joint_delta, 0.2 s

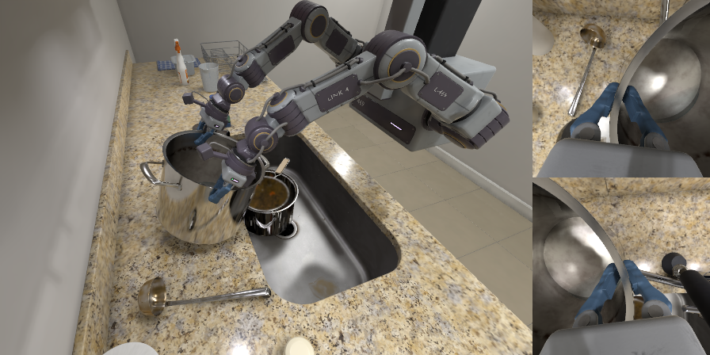R joints 128 -12 3 75 3 -14 -1, 601 -142 491, 63 0 -78, 16 -98 13, 2. L joints 127 -15 6 72 6 -17 0, 601 103 490, 62 -1 -78, -18 -98 -12, 3. Torso joints 700. Base. Camera 638 522 901, -27 -70 -66, -94 35 1

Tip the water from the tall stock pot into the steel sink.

R501500499498500499498498 L501501499496501496500497 B470534500
